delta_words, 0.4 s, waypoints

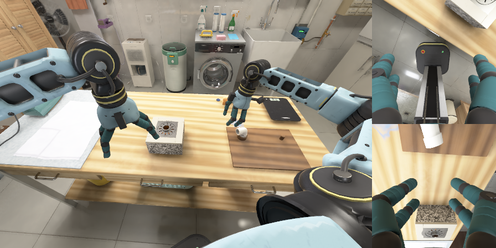R 198 440 456, -18 98 -3, 2 -2 -100, 48, tips 19 -32 131, 19 32 131, -19 33 131, -19 -32 131. L -153 316 243, 0 100 0, 89 0 46, 112, tips 19 66 131, 19 -66 131, -19 -66 131, -19 66 131. Base. Camera 592, 0 72 69, 100 0 0

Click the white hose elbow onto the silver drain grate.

R right 72 down 27 away 2 tipaway 1 ccw 15 tipleft 2t500500500i500500500m500500500r500500500 L right 0 tipaway 0 B500500500
